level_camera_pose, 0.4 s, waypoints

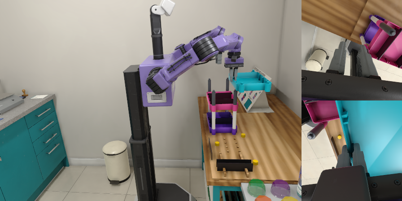R 438 358 1251, -1 100 -1, 99 1 -15, 10. L 468 333 1650, 0 100 -1, 9 0 -100, 25. Base. Camera 1550, -3 33 94, 100 9 0
R610590563499600499599501485010 L617583663500600499509500400025 B500500500

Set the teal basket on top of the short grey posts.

R596593605500600500599500485000
